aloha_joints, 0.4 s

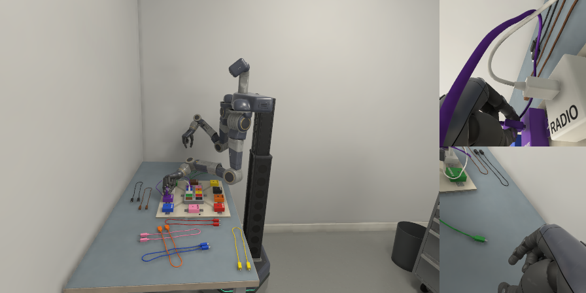R joints 74 25 -29 101 55 -112 -53, 360 -373 965, -8 12 -99, 82 57 0, 15, tips 15 26 125, 15 69 126, 6 43 74, -10 40 66, -21 39 59. L joints 29 7 -68 83 -61 -84 48, 462 209 851, 9 71 -70, -94 -18 -30, 0, tips 7 -42 122, 16 -58 127, 7 -45 63, -10 -43 56, -22 -42 51. Torso joints 653. Base. Camera 323 1445 1485, -11 -96 -27, -99 10 5
[0.513, 0.125, -1.191, 1.448, -1.073, -1.463, 0.832, 0.00, 0.007, -0.042, 0.122, 0.016, -0.058, 0.127, 0.007, -0.045, 0.063, -0.010, -0.043, 0.056, -0.022, -0.042, 0.051, 1.291, 0.429, -0.500, 1.758, 0.959, -1.954, -0.918, 0.15, 0.015, 0.026, 0.125, 0.015, 0.069, 0.126, 0.006, 0.043, 0.074, -0.010, 0.040, 0.066, -0.021, 0.039, 0.059, 0.653, 0.000, 0.000, 0.000]

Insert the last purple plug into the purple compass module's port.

[0.533, 0.089, -1.193, 1.412, -1.131, -1.440, 0.895, 0.00, 0.020, -0.075, 0.104, 0.024, -0.017, 0.103, 0.007, -0.045, 0.063, -0.010, -0.043, 0.056, -0.021, -0.042, 0.051, 1.290, 0.430, -0.500, 1.761, 0.959, -1.956, -0.914, 0.15, 0.015, 0.026, 0.125, 0.015, 0.068, 0.126, 0.006, 0.043, 0.074, -0.010, 0.040, 0.066, -0.021, 0.039, 0.059, 0.653, 0.000, 0.000, 0.000]
